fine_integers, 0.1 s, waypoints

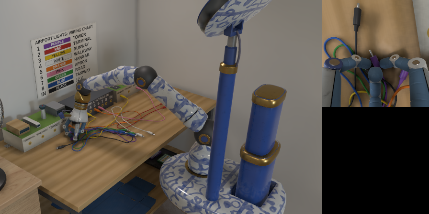R 633 200 0, 1 32 -95, 71 -67 -21, 21, tips 0 -18 132, 16 9 133, 18 -10 95. Base. Camera -513 1217 960, 49 -74 -46, -82 -57 4
63319,19975,39,-26230,-10968,-1981,2149,0,-1765,13247,1567,891,13278,1778,-1031,9497,0,0,0

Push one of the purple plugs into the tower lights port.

63315,19940,41,-26289,-10870,-2064,1883,0,-1565,13447,1367,791,13278,1710,-1017,9565,-1,10,1
